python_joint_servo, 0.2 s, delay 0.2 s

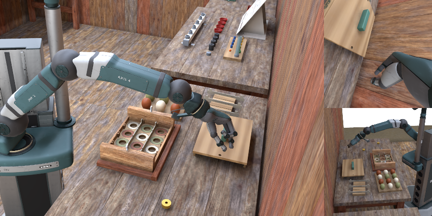R joints -68 36 66 23 -58, 361 696 149, 64 24 -73, -35 94 0, 4, tips 15 33 124, 15 61 125, 6 44 74. Torso joints 469. Base. Camera 1195 261 858, -82 21 -54, 21 98 6
arm.servo_j([-1.189, 0.637, 1.155, 0.402, -1.005])
arm.gripper.move(0.004)
arm.move_thumb(0.015, 0.033, 0.124)
arm.move_index(0.015, 0.061, 0.125)
arm.move_middle(0.006, 0.044, 0.074)
torso.move(0.469)
base.move(0.000, 0.000, 0.000)

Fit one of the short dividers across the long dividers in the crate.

arm.servo_j([-1.188, 0.638, 1.154, 0.402, -1.005])
arm.move_index(0.015, 0.060, 0.125)
base.move(0.016, 0.000, 0.018)
